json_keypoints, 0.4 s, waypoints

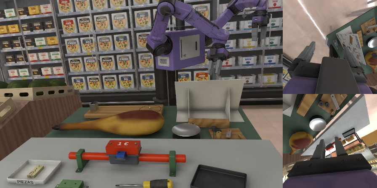R 444 -191 1121, 18 -56 -81, 98 9 16, 33. L 475 208 1253, 0 0 -100, 0 -100 0, 94. Base. Camera 1122 -1174 1383, -77 57 -29, 62 78 -9
{"right": {"points": [421.6, -124.4, 1218.4, 417.3, -193.5, 1116.8, 469.9, -188.7, 1125.4]}, "left": {"points": [475.3, 207.8, 1373.1, 475.5, 150.7, 1253.1, 475.3, 264.7, 1253.0]}, "base": [0.0, 0.0, 0.000]}

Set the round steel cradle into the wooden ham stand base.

{"right": {"points": [441.5, -133.5, 1168.2, 436.0, -206.4, 1070.5, 473.8, -219.6, 1087.9]}, "base": [0.0, 0.0, 0.001]}
